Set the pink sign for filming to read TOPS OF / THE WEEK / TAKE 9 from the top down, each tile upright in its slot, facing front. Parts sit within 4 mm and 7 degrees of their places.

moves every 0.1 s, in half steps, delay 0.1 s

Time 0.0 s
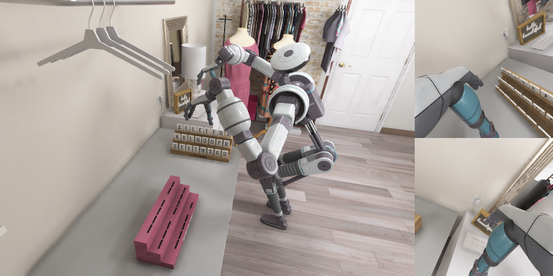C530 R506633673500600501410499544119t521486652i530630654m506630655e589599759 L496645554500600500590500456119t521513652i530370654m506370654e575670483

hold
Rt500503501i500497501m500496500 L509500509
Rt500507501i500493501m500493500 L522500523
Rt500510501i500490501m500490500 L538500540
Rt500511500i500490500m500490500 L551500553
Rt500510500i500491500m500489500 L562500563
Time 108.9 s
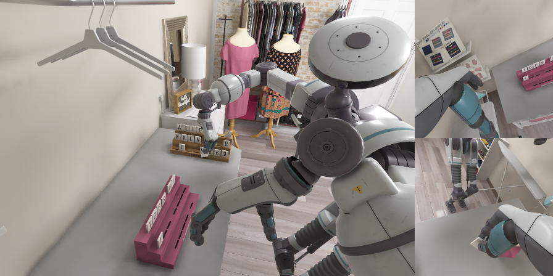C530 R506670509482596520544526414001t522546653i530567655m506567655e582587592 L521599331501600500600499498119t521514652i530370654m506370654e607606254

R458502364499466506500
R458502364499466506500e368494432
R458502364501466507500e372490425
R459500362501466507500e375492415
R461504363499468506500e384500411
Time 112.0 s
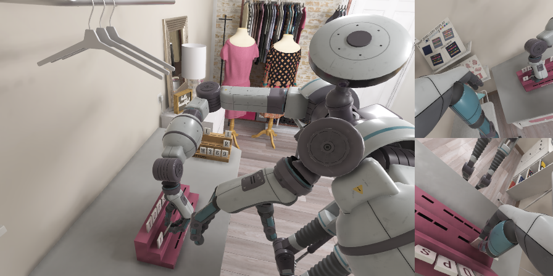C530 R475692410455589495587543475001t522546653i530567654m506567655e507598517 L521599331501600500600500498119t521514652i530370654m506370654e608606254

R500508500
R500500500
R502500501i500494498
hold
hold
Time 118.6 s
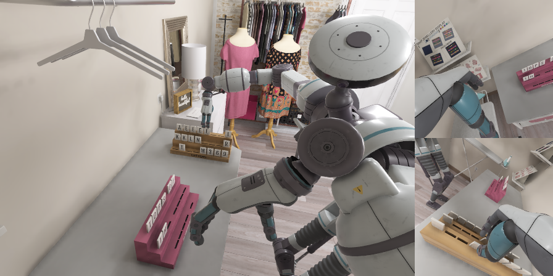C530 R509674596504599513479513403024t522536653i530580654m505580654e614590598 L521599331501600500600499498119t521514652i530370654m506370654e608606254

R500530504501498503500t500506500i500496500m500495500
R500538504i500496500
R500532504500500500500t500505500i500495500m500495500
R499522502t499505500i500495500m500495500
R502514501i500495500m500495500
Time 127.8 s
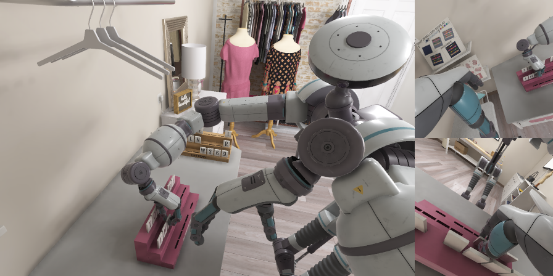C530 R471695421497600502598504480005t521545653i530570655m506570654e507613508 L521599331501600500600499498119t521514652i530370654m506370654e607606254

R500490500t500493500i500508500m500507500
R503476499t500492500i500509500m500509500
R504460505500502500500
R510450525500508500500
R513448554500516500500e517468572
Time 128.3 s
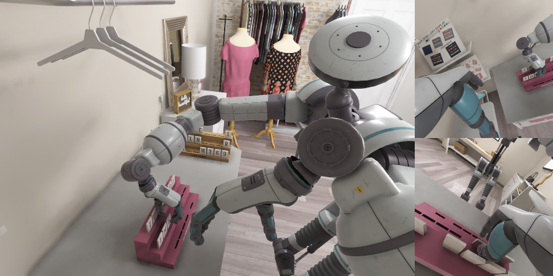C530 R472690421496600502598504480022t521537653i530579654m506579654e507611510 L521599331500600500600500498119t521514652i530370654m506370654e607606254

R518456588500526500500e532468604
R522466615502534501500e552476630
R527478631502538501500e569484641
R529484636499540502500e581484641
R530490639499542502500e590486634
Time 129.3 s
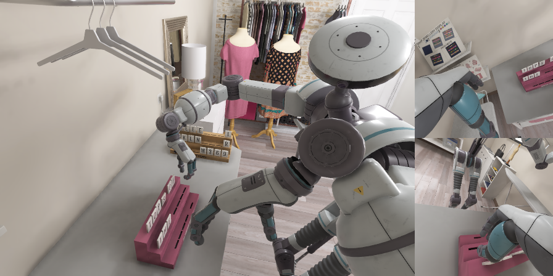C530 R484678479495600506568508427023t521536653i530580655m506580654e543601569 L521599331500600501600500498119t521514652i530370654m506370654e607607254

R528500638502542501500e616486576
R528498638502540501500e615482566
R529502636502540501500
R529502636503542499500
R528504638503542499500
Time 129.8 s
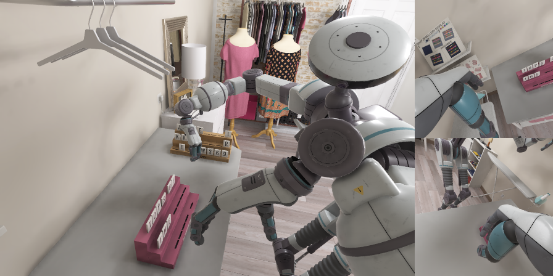C530 R492679515496600509537510408023t521536653i530580655m506580654e573597588 L521599331500600500600500498119t521514652i530370654m506370654e607607254

R530510639504540500500
R529516636504540502500
R528520634504540502500
R525530626502538501500
R522540615503534499500
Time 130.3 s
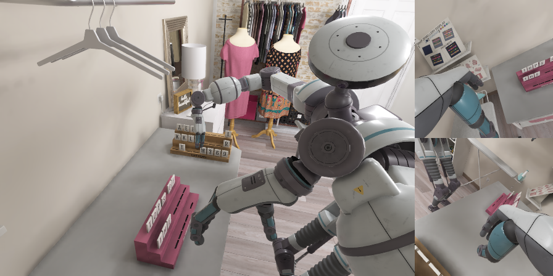C530 R499682550500599512501512401023t521536653i530580655m506580654e599594596 L521599331500600500600500498119t521514652i530370654m506370654e607606254

R517550590504526500500
R511554562504518502500
R505552534502510501500
R503542515
R500524504
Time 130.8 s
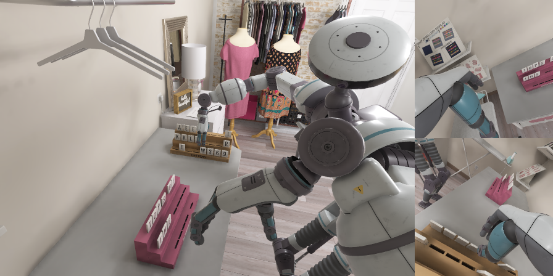C530 R503695572503599513480513403023t521536653i530580655m506580654e605595597 L521599331500600500600500498119t521514652i530370654m506370654e607606254

hold
hold
hold
hold
R502514501500502500500t500501500i500499500
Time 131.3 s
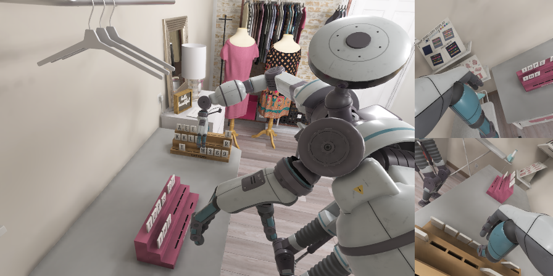C530 R503697572503599513480513403023t521536653i530580655m506580654e605595597 L521599331500600500600500498119t521514652i530370654m506370654e607606254

R503528504t500505500i500495500m500496500e491498500
R503536504
R498530504i500495500
R501526503t500503500i500495500m500496500
R501516503t500503500i500495500
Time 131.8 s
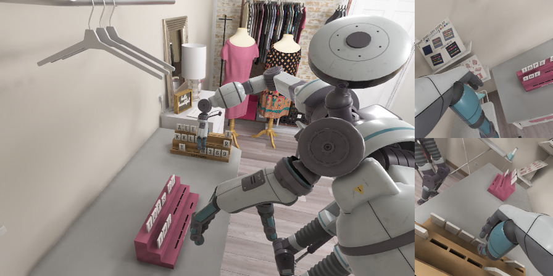C530 R504703572503599513479513403014t521541653i530575655m506576654e603595596 L521599331500600500600500498119t521514652i530370654m506370654e607606254

Ri500495500m500496501
Rt500503501i500495500m500496501
Rt500503500i500495500m500495500
Rt500502500i500499500m500494500
Ri500498499m500497499
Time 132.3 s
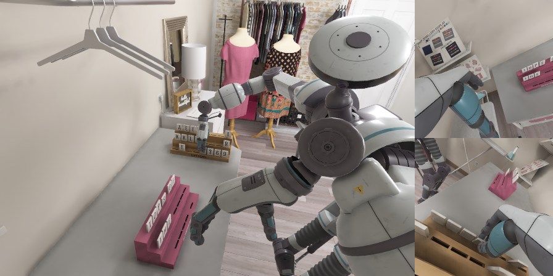C530 R504705573503599513479513403005t521544654i530568655m506570655e603596596 L521599331500600500600500498119t521514652i530370654m506370654e607606254

Rt500507498i500495498m500499499
Rt501513496i500491497m500498498
Rt502516495i499489496m500497498
R500498500m501496498
R500494500
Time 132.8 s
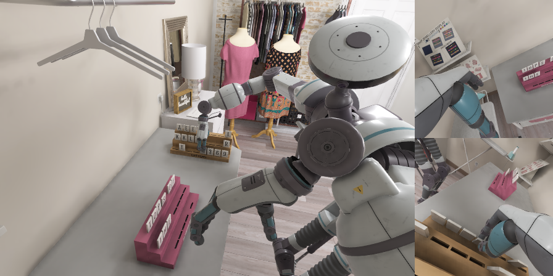C530 R504705573503599513479513403002t521545653i530567655m505568654e603596596 L521599331500600500600500498119t521514652i530370654m506370654e607606254

R500488500
R501482498m500496498
R499476497
R499468497
R498458495500498500500
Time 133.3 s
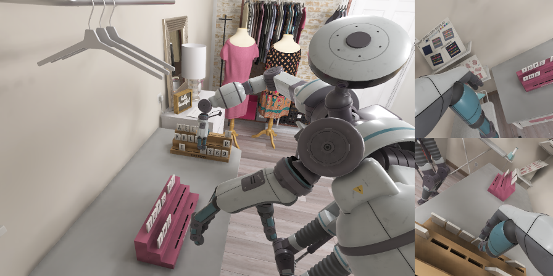C530 R504702572503599513479513403002t521546653i529567655m506568654e604595596 L521599331500600500600500498119t521514652i530370654m506370654e607606254

R498446483500494500500
R495438466503488499500
R490438436504480500500
R486444405505470503500
R482458383505462503500
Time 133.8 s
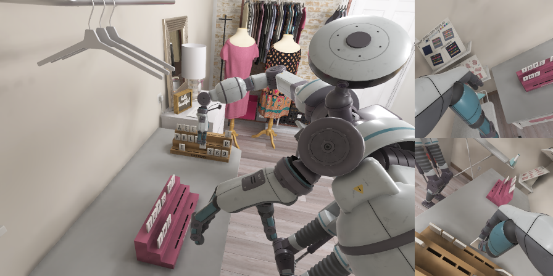C530 R502688566501599515487515402001t521546653i529567655m506568654e606593597 L521599331500600500600500498119t521514652i530370654m506370654e607606254

R480470373507458504500e436502489
R479482366506456505500
R478486365506454505500
R480494364506454505500
R480498364503454506500
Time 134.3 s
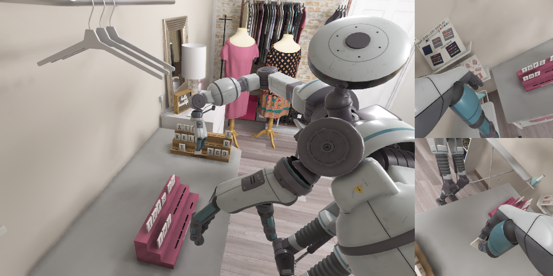C530 R497680533490598519523521405001t521546653i529567655m506568654e590594594 L521599331501600500600499498119t521514652i530370654m506370654e607606254

R480500364503456508500e404508464
R479500366503456508500e396508453
R479500366503454508500e396508449
R479502366501454507500e395512441
R480504368500454509500e395514432
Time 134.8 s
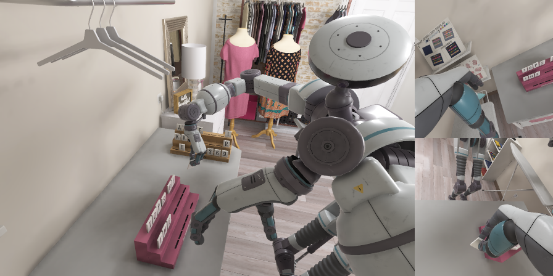C530 R491679498476596516557527422001t521546653i529567655m506568654e564597583 L521599331500600500600500498119t521514652i530370654m506370654e608606254

R478500367500456509500e400512428
R478502367499456511500e402512420
R480506368499456511500e404512415
R481508375498458508500e415514416
R482510387498460508500e426514417
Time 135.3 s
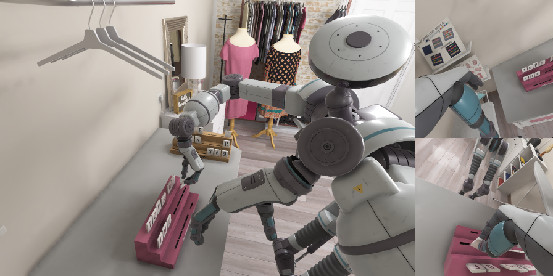C530 R485681464464593504580534451001t521546653i529567655m506568654e538600564 L521599331501600500600499498119t521514652i530370654m506370654e608606254

R483514406496468507500e443514428
R488522427497474505500
R492528458498484504500
R499532484
R501522498
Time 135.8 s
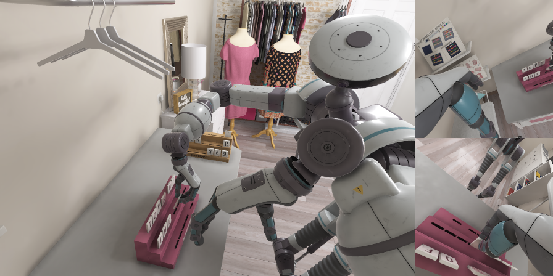C530 R481685441460591493589537474001t521546653i529567655m506568654e524604547 L521599331501600500600499498119t521514652i530370654m506370654e608606254

hold
hold
hold
R500502500
R502506501503502504500
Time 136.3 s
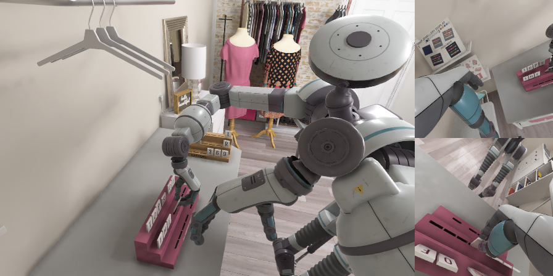C530 R482688440460591492589537474001t521546653i529567655m506568654e524606546 L521599331500600500600500498119t521514652i530370654m506370654e607606254

R503508499505504507500
R504508497503504506500
R501508498
R500508500
R500508500
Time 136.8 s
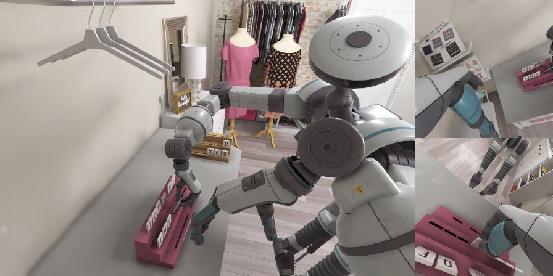C530 R482690440456590495587541472001t521546653i529567655m506568654e524607546 L521599331500600500600500498119t521514652i530370654m506370654e607606254

R500508500
R500508500
R500506500
R500508500
R500500500
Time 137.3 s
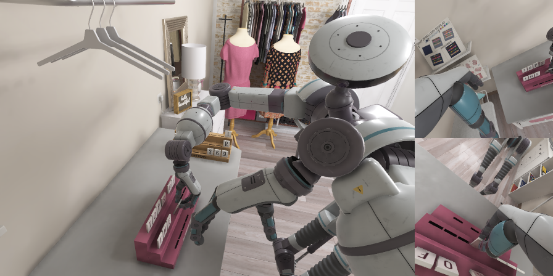C530 R482691440456590495587541472001t521546653i529567655m506568654e524608546 L521599331500600500600500498119t521514652i530370654m506370654e607606254

hold
hold
hold
hold
hold
R496498503499498488500
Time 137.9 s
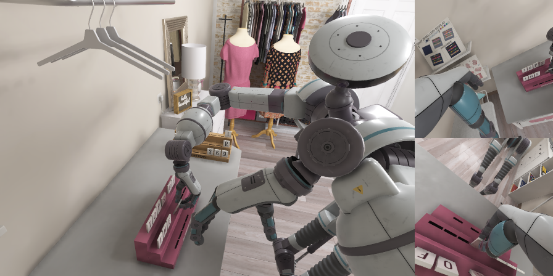C530 R482691440456590495587541472001t521546653i529567655m506569654e524608546 L521599331500600500600500498119t521514652i530370654m506370654e607606254

R495496506496496478500
R492496507493496474500
R489498508495496475500
R484500505499496475500
R479504501503496472500
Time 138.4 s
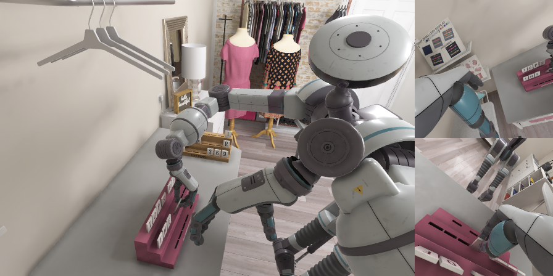C530 R481691442472596491593525474001t521546653i529567655m506569654e523610544 L521599331500600500600500498119t521514652i530370654m506370654e607606254

R479510493511496474500e465502441
R480514487519498481500
R485516485520500488500
R490516488516500495500
R496510495
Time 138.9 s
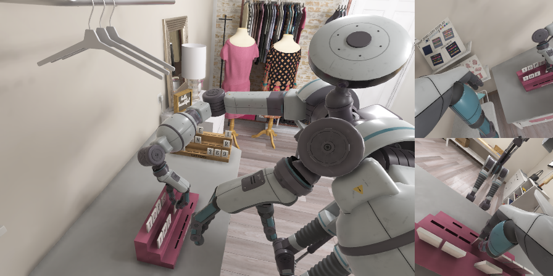C530 R477693440492600502597508477001t521546653i529567655m506568654e514611529 L521599331501600500600499498119t521514652i530370654m506370654e607606254

hold
hold
hold
R497506501t501510497i500492497m500497499
R495506502t500503499i500497499m500499500
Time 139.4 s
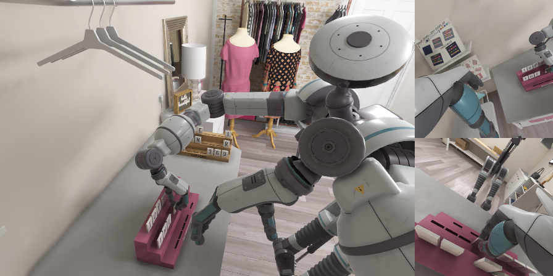C530 R477694440492600504597509478001t521546653i529567655m506568654e514611528 L521599331500600500600500498119t521514652i530370654m506370654e608606254

Rt500499500i500501500m500501500
hold
Ri500501500m500501500
R499500502t500499500i500501500m500501500
R500496500t500497500i500503500m500504500
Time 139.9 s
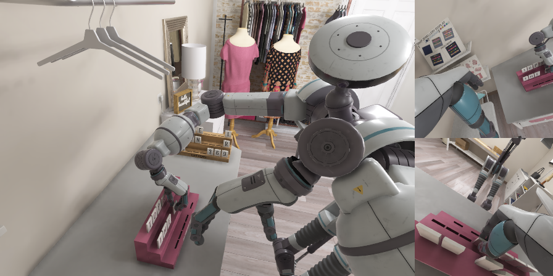C530 R476694440491600504597509478005t521544653i529569655m506570654e514611528 L521599331501600500600499498119t521514652i530370654m506370654e607606254

R500492500t501493500i500509500m500507500
R503476499t501491500i500511500m500509500
R505458503t500494500i500508500
R506442519500506500500t500498500e508466529
R508436542501514498500e519462550
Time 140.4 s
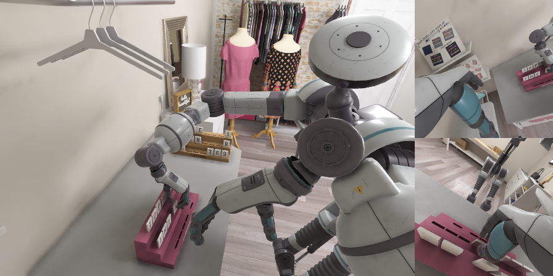C530 R476689440491600504597510478023t521536653i529579655m506579654e514609529 L521599331501600500600499498119t521514652i530370654m506370654e607606254

R511440580500522500500e539466581
R516454609500530500500e560474605
R516466630500536500500e577478616
R517474637500538500500e587482615
R518484640500538500500e596484610
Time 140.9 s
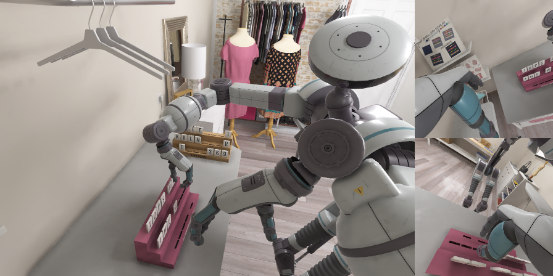C530 R480675465492599506589510455024t521536653i529580655m506580654e530600556 L521599331500600500600500498119t521514652i530370654m506370654e607607254

R520490641500540500500e601486601
R518492640500540500500e604488592
R517496642500540500500e603492580
R517500642500540500500e601492570
R517500642502538501500e602488564
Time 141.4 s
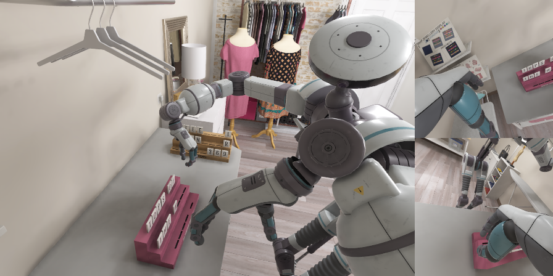C530 R484673497493599508570511429024t521536653i529580655m506580654e552597576 L521599331500600501600500498119t521514652i530370654m506370654e607607254

R520498641502538501500e599488556
R518498640502540501500e597488548
R518498640502540501500e590486540
R517500642502540501500
R517500642502538501500
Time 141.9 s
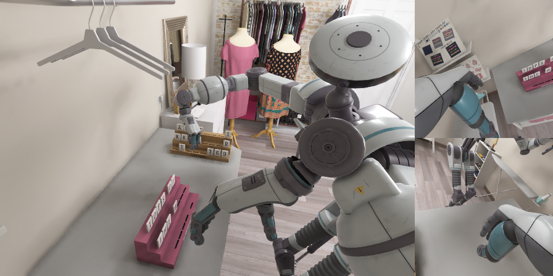C530 R489673534496599511540511409024t521536653i529580655m506580654e577594590 L521599331500600500600500498119t521514652i530370654m506370654e607606254

R519500642502538501500
R518500640502540501500
R519500638502540501500
R517500633502538501500
R517500624502534501500
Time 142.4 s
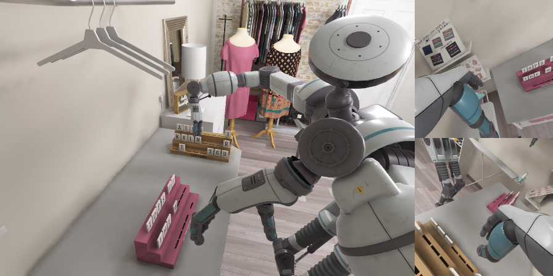C530 R493673570500599512506512401024t521536653i529580655m506580654e596593595 L521599331500600500600500498119t521514652i530370654m506370654e607606254

R513500606502530501500
R509500588502524501500
R508506563503516499500
R505508539503510499500
R502506519
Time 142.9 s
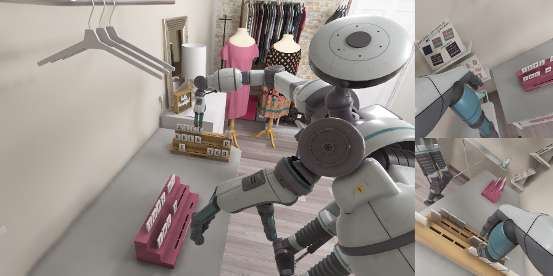C530 R497673596503599512482512402024t521536653i529580655m506580654e602593596 L521599331500600500600500498119t521514652i530370654m506370654e607606254

R499502506502502501500
hold
hold
R499516502t500502500i500497500m500499500e496496500
R498532504t500505500i500494500m500495500e489498499
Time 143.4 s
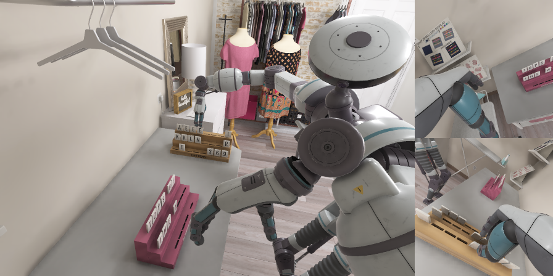C530 R497674598503599513479513403024t521536653i529580655m506580654e603593596 L521599331500600500600500498119t521514652i530370654m506370654e607606254

R498538504t500505500i500494500
R500534504t500505500i500493499m500495500
R503522504t500504500i500493499m500495500
R501514503t500504500m500495500
R502506501t500504500i500496500m500495500
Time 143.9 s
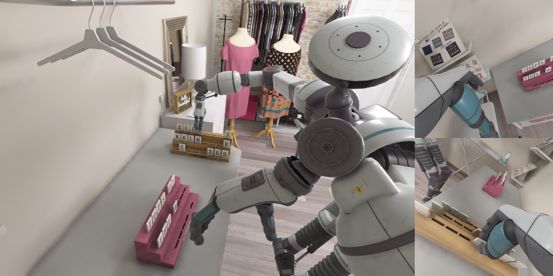C530 R497682599503599513480513403010t522542653i529571654m506573654e600593596 L521599331501600500600500498119t521514652i530370654m506370654e607606254

Rt500504500i500496500m500495500
Rt500499500i500501500m500495500
R500502500t500503499i500499499m500500499
Rt501509497i500496498m500499498
Rt501515495i500492497m500498498
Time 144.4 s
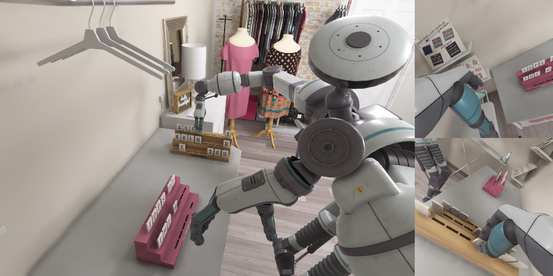C530 R497683600503599513480513403005t522543654i529568654m506568655e600593596 L521599331500600500600500498119t521514652i530370654m506370654e607606254

Rt501515495i500491497m500496498
Rt501513496
R500498500
R500494500
R500488500
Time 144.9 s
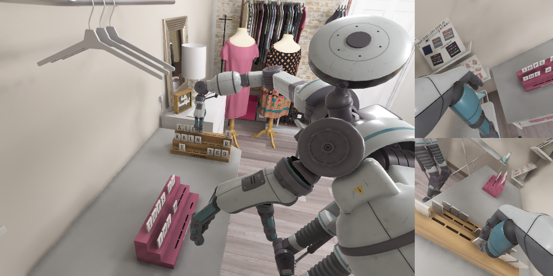C530 R497683599503599513480513403002t522546653i530568654m505569654e600593596 L521599331500600500600500498119t521514652i530370654m506370654e607606254

R500482500
R501476498
R498468495
R498462486502496501500
R495466457503488499500
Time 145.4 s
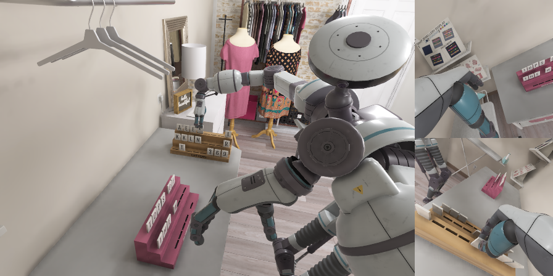C530 R497676599502599513480513403001t522547653i530568654m505569654e602592596 L521599331500600500600500498119t521514652i530370654m506370654e607606254

R494474425504478500500
R490482393505468503500
R491488374505462503500
R488492361505460503500
R488496357506458505500e461498493
